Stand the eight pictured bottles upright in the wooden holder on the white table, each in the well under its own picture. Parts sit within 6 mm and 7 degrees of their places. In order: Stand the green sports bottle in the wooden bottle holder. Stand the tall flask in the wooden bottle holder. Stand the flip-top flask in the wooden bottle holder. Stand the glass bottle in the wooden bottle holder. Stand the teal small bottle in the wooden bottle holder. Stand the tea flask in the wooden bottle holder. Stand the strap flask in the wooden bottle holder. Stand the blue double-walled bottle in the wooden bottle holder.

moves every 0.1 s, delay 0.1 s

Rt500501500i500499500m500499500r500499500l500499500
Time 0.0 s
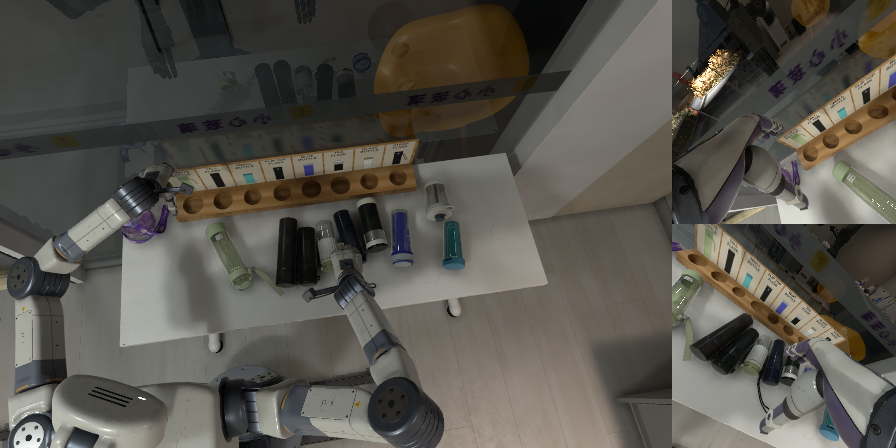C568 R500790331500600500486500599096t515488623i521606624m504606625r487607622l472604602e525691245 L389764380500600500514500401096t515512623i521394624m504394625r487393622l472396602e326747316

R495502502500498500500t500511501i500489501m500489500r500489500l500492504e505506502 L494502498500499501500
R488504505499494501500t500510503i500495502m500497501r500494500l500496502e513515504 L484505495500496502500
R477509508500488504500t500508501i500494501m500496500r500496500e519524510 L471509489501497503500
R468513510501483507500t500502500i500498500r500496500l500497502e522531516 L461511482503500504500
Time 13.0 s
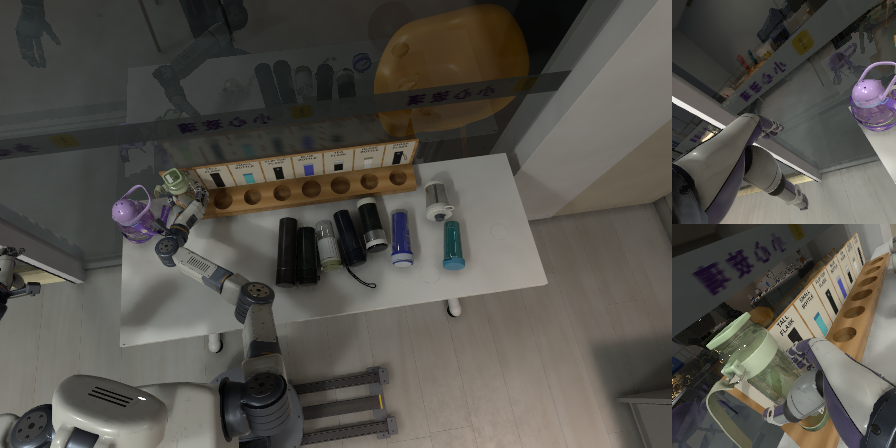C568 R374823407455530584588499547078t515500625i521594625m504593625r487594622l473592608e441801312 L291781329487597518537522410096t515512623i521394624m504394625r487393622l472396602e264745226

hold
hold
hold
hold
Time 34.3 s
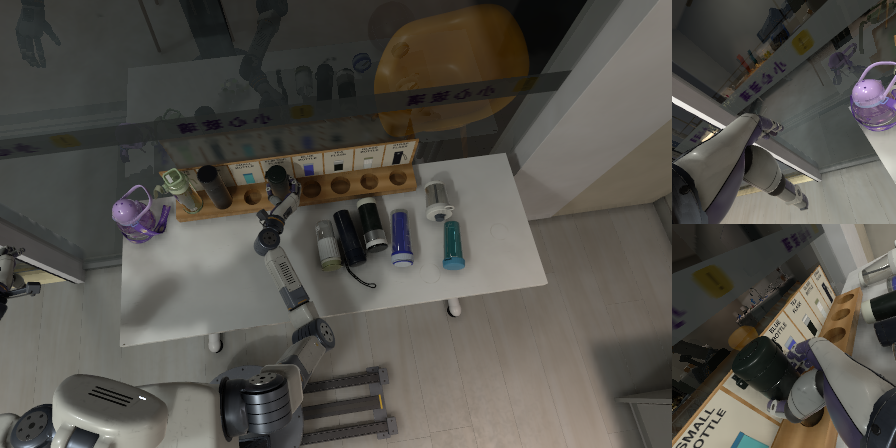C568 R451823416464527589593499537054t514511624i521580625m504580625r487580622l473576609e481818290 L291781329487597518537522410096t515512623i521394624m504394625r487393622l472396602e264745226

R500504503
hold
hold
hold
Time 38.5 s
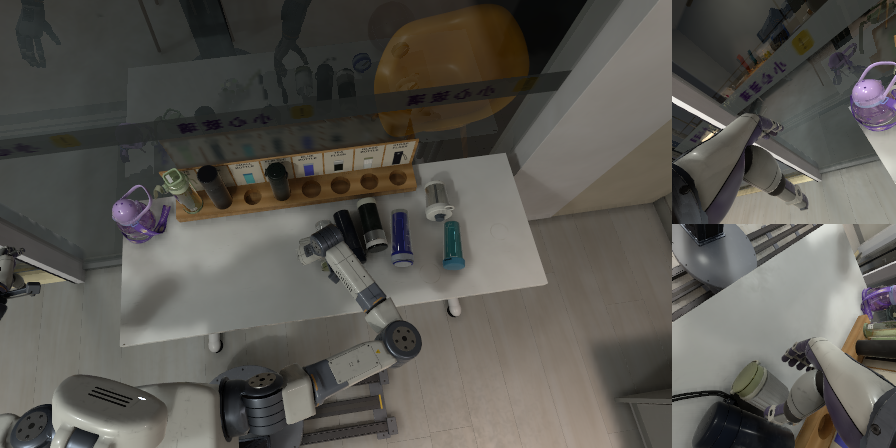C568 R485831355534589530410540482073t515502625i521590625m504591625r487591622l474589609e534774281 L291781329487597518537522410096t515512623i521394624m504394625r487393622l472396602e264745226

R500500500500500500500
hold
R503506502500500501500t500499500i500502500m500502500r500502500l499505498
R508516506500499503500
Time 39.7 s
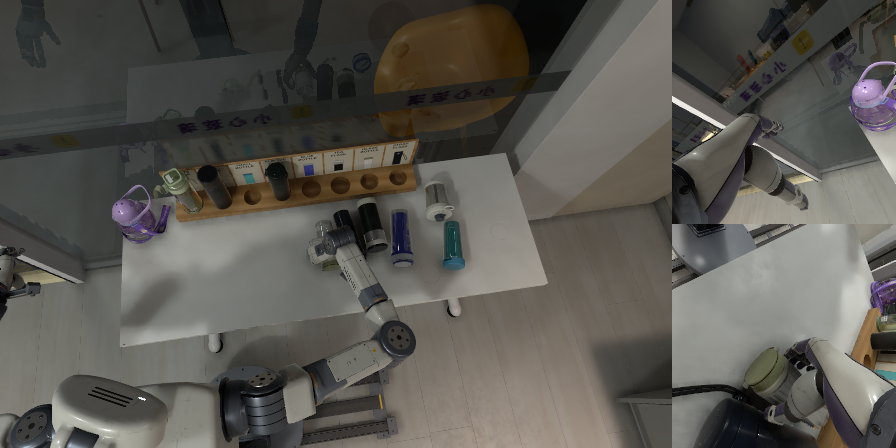C568 R491846360530591529409536481076t514501625i521592626m504592625r487593622l473590609e531780282 L291781329487597518537522410096t515512623i521394624m504394625r487393622l472396602e264745226

hold
hold
R500501500t501510500i500489500m500488500r500488500l499489500
hold
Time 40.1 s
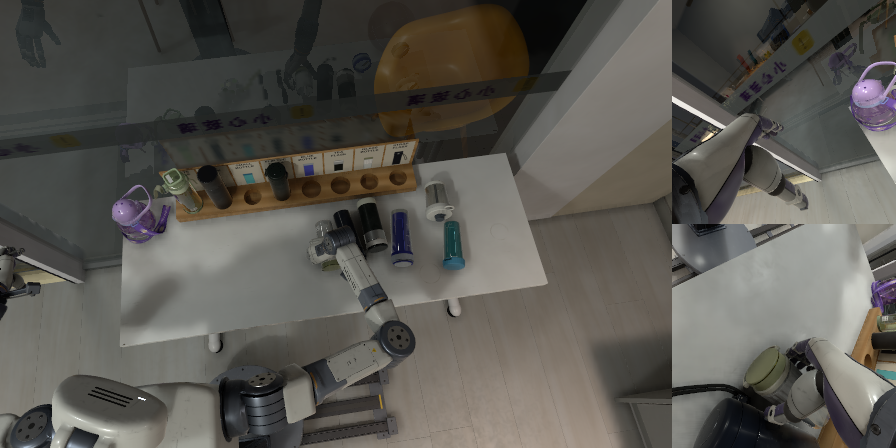C568 R491847361530591529409536481075t514502625i521592626m504592625r487593622l473590609e531780282 L291781329487597518537522410096t515512623i521394624m504394625r487393622l472396602e264745226

R500501500t500509500i500489500m500488500r500488500l499490500
Rt500498500i500501500m500500499r501500500l500501500
R501500501t500513499i500496500m500498499r500499500l500503500
Rt501528497i500489499m500495499r500498500
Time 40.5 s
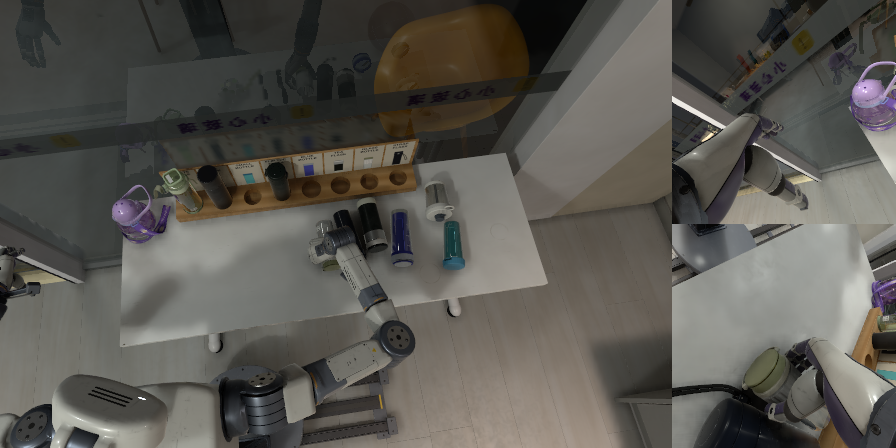C568 R491847361530591529409536481063t515506625i521584626m504584625r488583622l472581609e531780282 L291781329487597518537522410096t515512623i521394624m504394625r487393622l472396602e264745226

R500500500t502538493i500483498m500491499r500496500
Rt502535494i499482498m500490499
Rt502536492i499479497m501486498r501495499l500497500
R499498500
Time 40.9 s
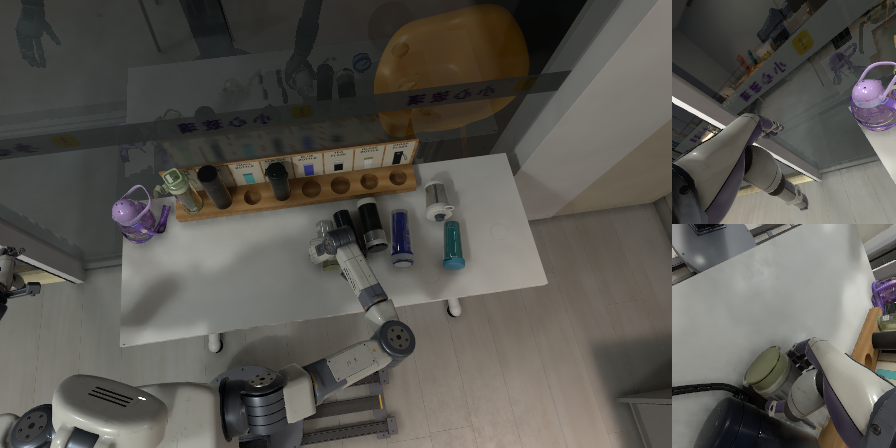C568 R492847361530591529409536481059t516510625i521584626m504584625r487584622l473582609e531780282 L292781329487597518537522410096t515512623i521394624m504394625r487393622l472396602e264745226

R497490500500501501500t501536492
R494479502501504503500r500495500
R488472509504512509500
R481470516506520515500
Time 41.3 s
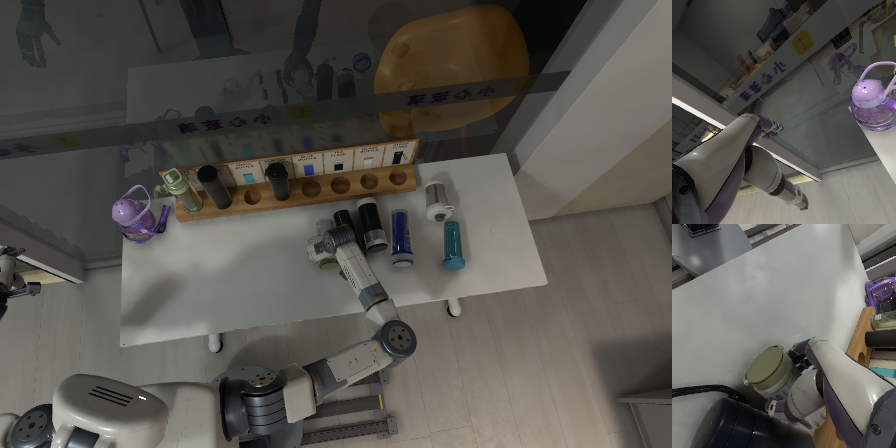C568 R490842361528591529407534485059t516510625i521584625m504584626r487583622l473579609e532779282 L292781330487597518537522410096t515512623i521394624m504394625r487393622l472396602e264745226

R478473524507527521500
R479475530508533526500e502502494
R487475534507536529500e502503493
R497471537506537530500e501503494
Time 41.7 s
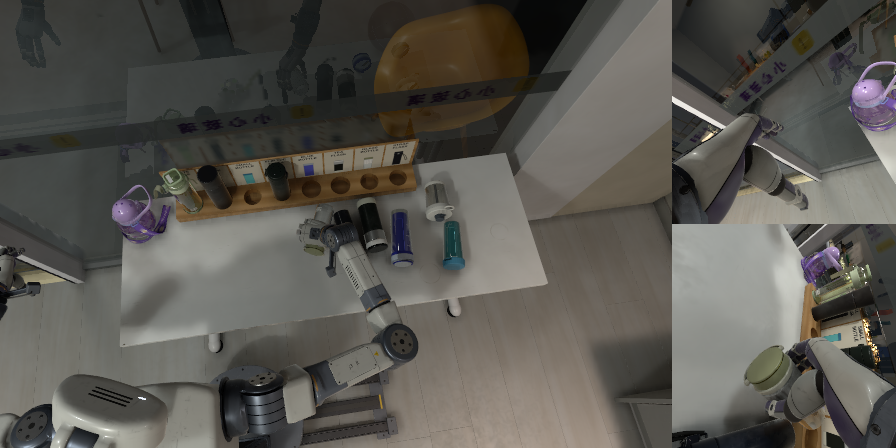C568 R481832372511595530404503526059t517510625i521584625m504584626r487583622l473579609e532779280 L291781329487597518537522410096t515512623i521394624m504394625r487393622l472396602e264745226

R510465539504537529500
R521462540501537529500t499536492
R531461541500538530500
R537463541500537530500
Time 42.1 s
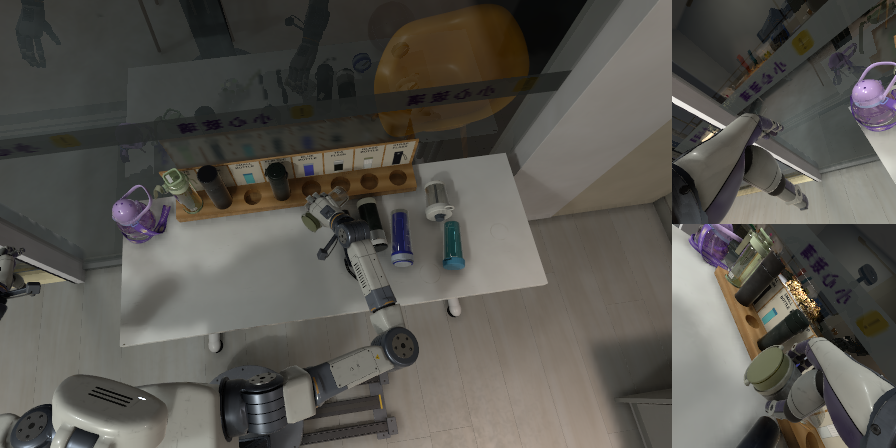C568 R485818388488594533436468570059t516510625i521583625m504584626r487583622l473579609e533780279 L291781329487597518537522410096t515512623i521394624m504394625r487393622l472396602e264745226

R542469541502535531500
R544476540503534533500
R545487536504532535500
R543494532506530536500
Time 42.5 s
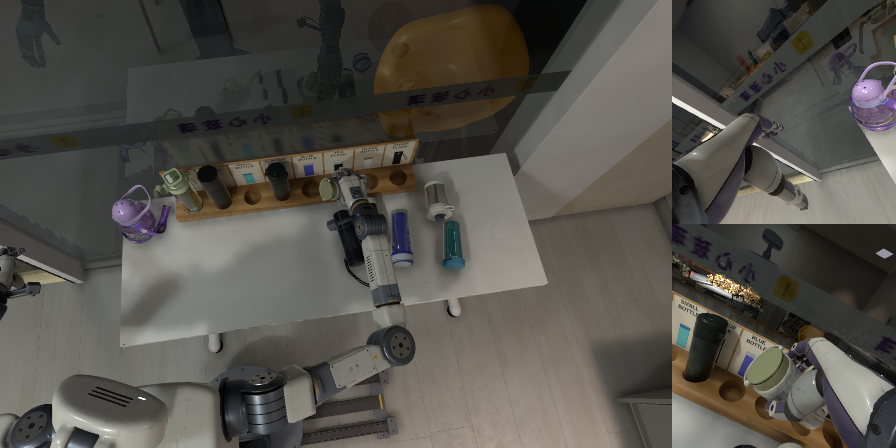C568 R501806404466582545495450587059t516509625i521583625m504584626r487583622l473579609e531782281 L292781329487597518537522410096t515512623i521394624m504394625r487393622l472396602e264745226

R540501525507528537500
R537504518508527538500
R533506511510526539500
R529507506512525538500
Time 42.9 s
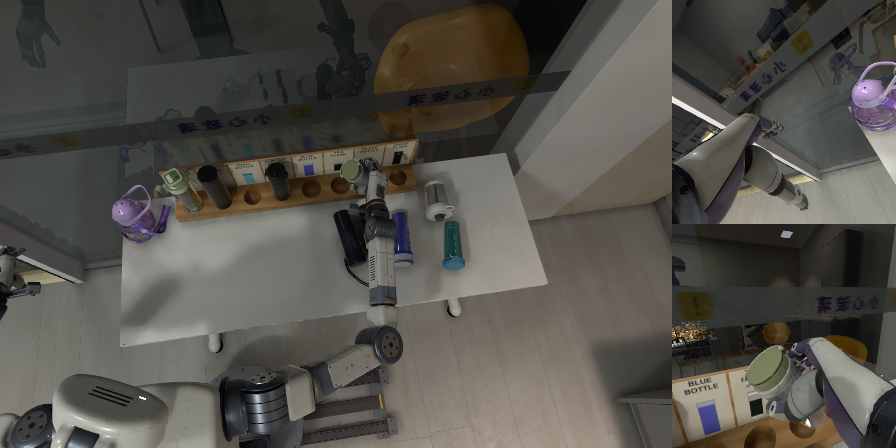C568 R516805415451554568553456573059t515509625i520583625m504584626r487583622l473579609e524791282 L292781329487597518537522410096t515512623i521394624m504394625r487393622l472396602e264745226

R525510502512522536500
R521513501511520533500
R514513504510516527500
R508513508508512521500
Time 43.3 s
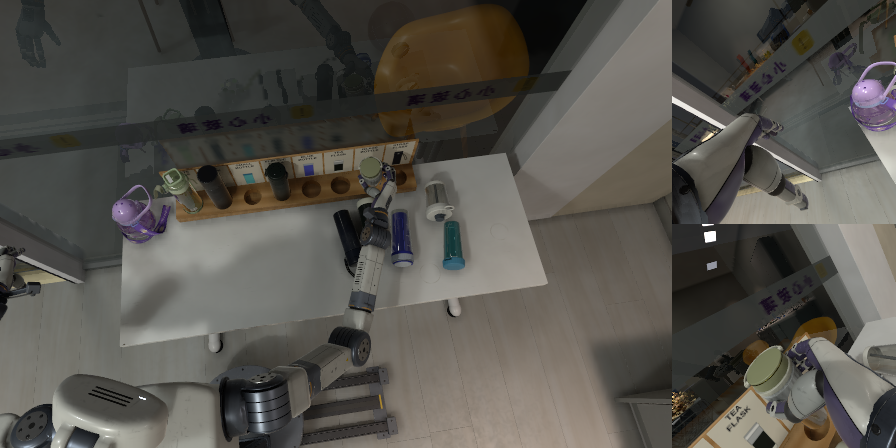C568 R526807417456517588587482546059t514509625i520583625m504584626r487583622l473579609e506809284 L292781329487597518537522410096t515512623i521394624m504394625r487393622l472396602e264745226

R503510511505507513500
R501508511503504507500
R500504507501502502500
hold
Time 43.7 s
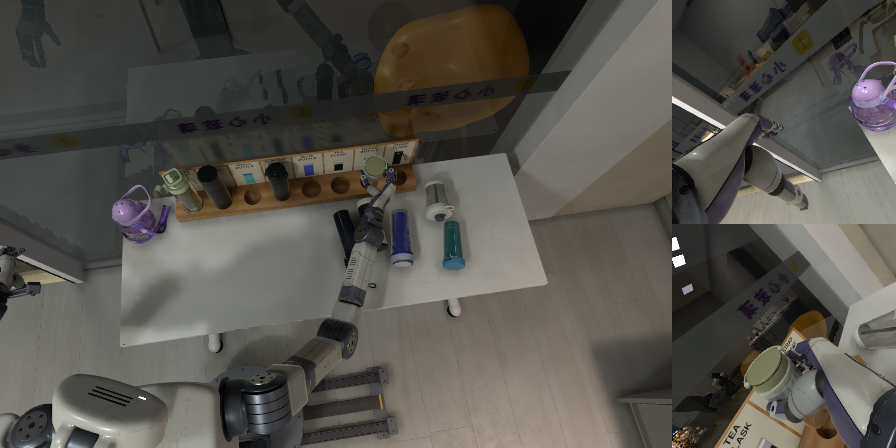C568 R528810421463504593593494537059t514509625i520583625m504584626r487583622l473579609e498811289 L292781330487597518537522410096t515512623i521394624m504394625r487393622l472396602e264745226

hold
hold
hold
hold
R500507501
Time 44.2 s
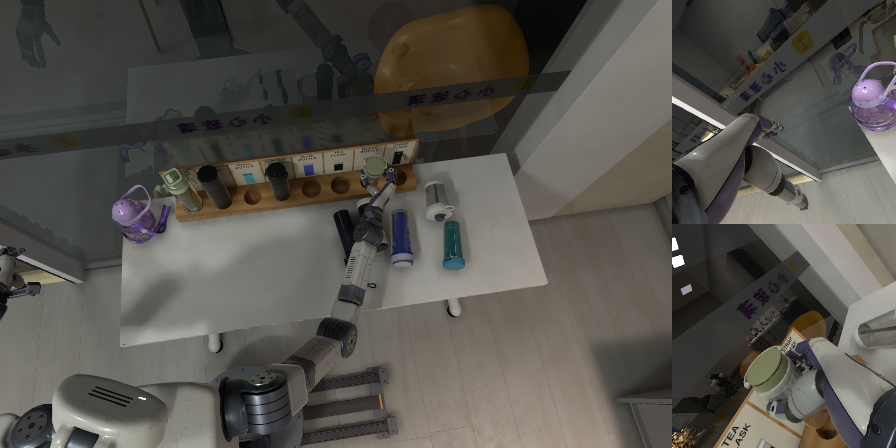C568 R528811421463504593593494537059t514509625i520583625m504584626r487583622l473579609e497811290 L292781329487597518537522410096t515512623i521394624m504394625r487393622l472396602e264745226

R501514501499500500500
R502517500
R502513498
R501510495
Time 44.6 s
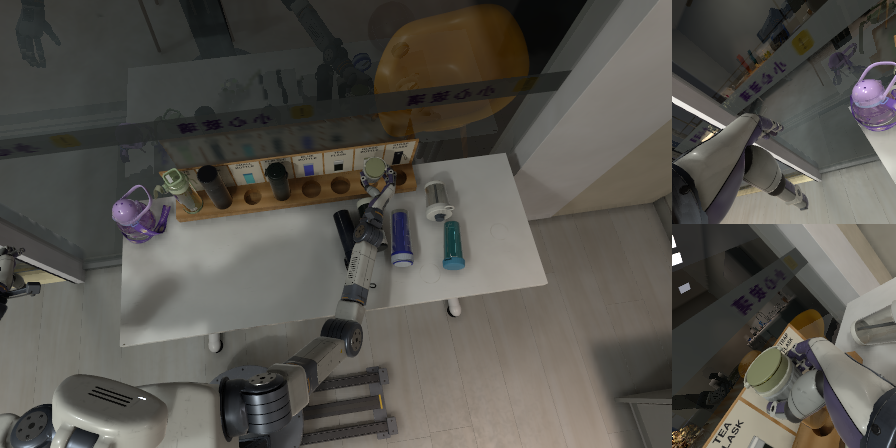C568 R528815422463505593593494537059t514509625i520583625m504584626r487583622l473579609e501809290 L292781329487597518537522410096t515512623i521394624m504394625r487393622l472396602e264745226

R501507494499500500500t503537492i500481497m500487497
R500506499497500499500
R499505505494500499500
R498504512490500498500
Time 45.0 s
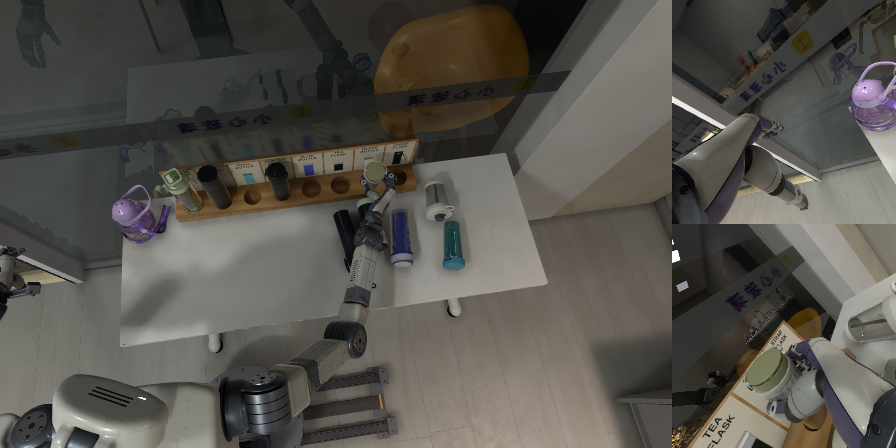C568 R528819420463507593593494537059t514509625i521583625m504584625r487583622l473579609e503809288 L292781329487597518537522410096t515512623i521394624m504394625r487393622l472396602e264745226

R497505516487500498500
R497508516486500498500
R497509513487500499500
R499507508492501499500
